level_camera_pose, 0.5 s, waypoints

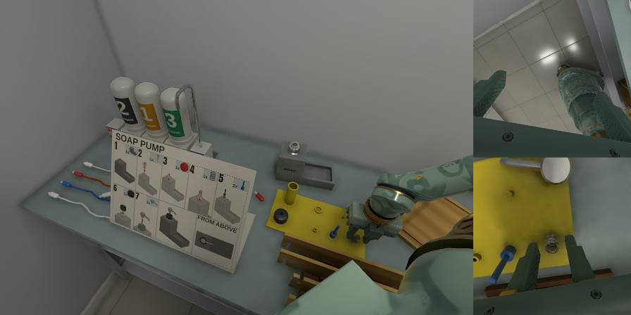R 341 617 291, 0 100 0, 95 0 -31, 33. L -556 294 112, 0 100 0, 87 0 49, 110. Base. Camera 655, 0 72 70, 100 0 0
R585654323500600500595500469033 L361574278500600500587500549110 B500500500

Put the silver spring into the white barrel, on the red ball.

R585655323500600500595500469011
